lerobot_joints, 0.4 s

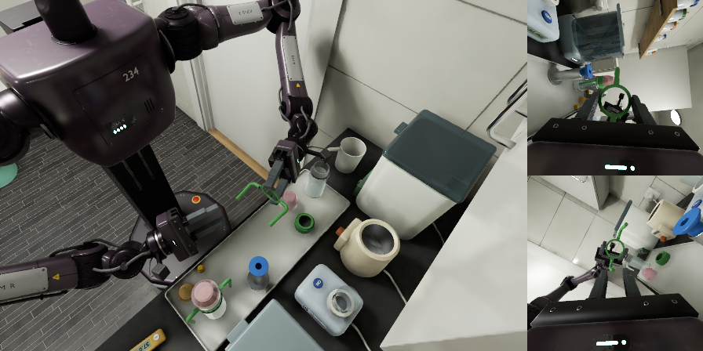R joints 44 70 -91 127 22 19 -70, 405 -27 190, 40 91 9, 53 -15 -84, 27. L joints 90 72 -122 113 18 36 -31, 475 93 212, 24 -97 -4, -22 -9 97, 59. Torso joints 734. Base. Camera 654 -191 775, -33 45 -83, 79 62 2
{"right_j1.pos": 44.1, "right_j2.pos": 70.4, "right_j3.pos": -90.8, "right_j4.pos": 126.8, "right_j5.pos": 22.3, "right_j6.pos": 19.5, "right_j7.pos": -70.4, "right_grip.pos": 25, "left_j1.pos": 89.5, "left_j2.pos": 71.6, "left_j3.pos": -122.2, "left_j4.pos": 113.1, "left_j5.pos": 18.3, "left_j6.pos": 36.3, "left_j7.pos": -30.7, "left_grip.pos": 54, "t1.pos": 733.8, "forward.pos": 0.0, "left.pos": 0.0, "turn_left.pos": 0.0}

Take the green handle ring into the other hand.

{"right_j1.pos": 47.9, "right_j2.pos": 76.8, "right_j3.pos": -89.8, "right_j4.pos": 133.7, "right_j5.pos": 10.4, "right_j6.pos": 4.0, "right_j7.pos": -70.8, "right_grip.pos": 25, "left_j1.pos": 102.6, "left_j2.pos": 76.5, "left_j3.pos": -123.2, "left_j4.pos": 114.4, "left_j5.pos": -5.6, "left_j6.pos": 35.5, "left_j7.pos": -39.8, "left_grip.pos": 48, "t1.pos": 733.7, "forward.pos": -0.1, "left.pos": 0.0, "turn_left.pos": 0.0}
